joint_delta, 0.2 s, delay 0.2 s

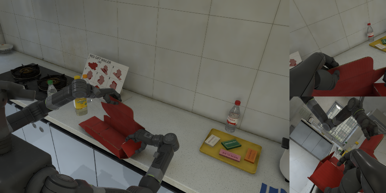R joints 53 30 -17 65 111 -96 -75, 530 -184 889, -4 62 -78, -5 78 62, 43, tips 21 5 124, 15 82 126, 6 43 70, -10 40 62, -21 40 56. L joints 81 15 -52 97 39 -78 60, 589 -46 1053, 24 -38 -89, -94 14 -32, 0, tips 16 -60 115, 22 -69 125, 5 -69 124, -13 -70 122, -28 -83 110. Torso joints 218. Base. Camera -220 -642 1702, 76 40 -51, 49 -87 4

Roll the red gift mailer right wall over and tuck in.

R493487499491503505486487t494508501i500500501m500500500r500501499l500500500 L498495496492507497500500t501481486i499515496m500516494r501509497l500500500 T499 B500500500
